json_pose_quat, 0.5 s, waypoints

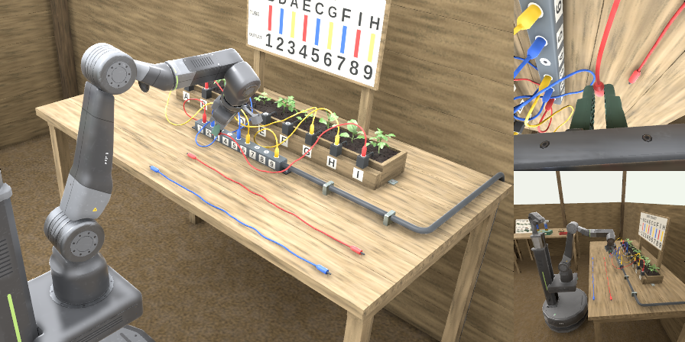R 559 8 94, 5 51 -86, -94 -27 -22, 11. Base. Camera -504 -1163 866, 63 59 -50, 70 -71 4
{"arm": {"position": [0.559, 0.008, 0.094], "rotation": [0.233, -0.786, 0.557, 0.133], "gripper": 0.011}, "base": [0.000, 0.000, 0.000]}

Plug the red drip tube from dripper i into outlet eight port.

{"arm": {"position": [0.590, -0.040, 0.152], "rotation": [0.146, -0.921, 0.350, -0.094], "gripper": 0.000}}
